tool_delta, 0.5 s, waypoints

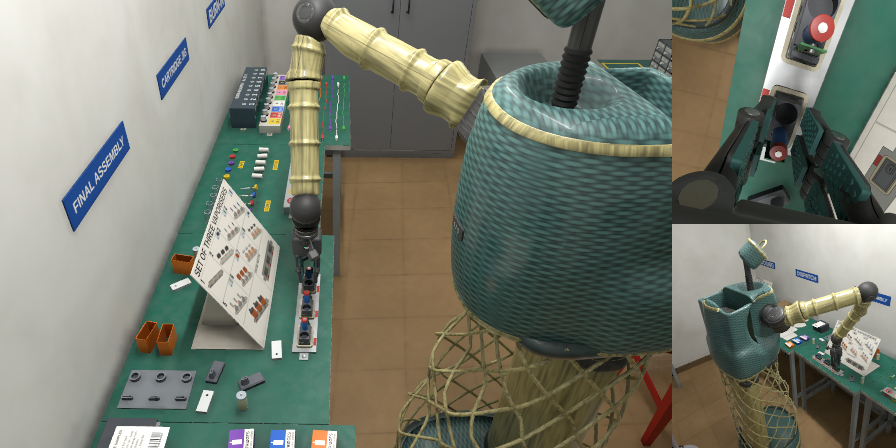R -78 1039 1146, 0 100 0, -100 0 1, 28. Base. Camera 1104, 0 60 80, 100 0 0

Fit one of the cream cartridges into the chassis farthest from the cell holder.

R484502460500499500500 B500500500
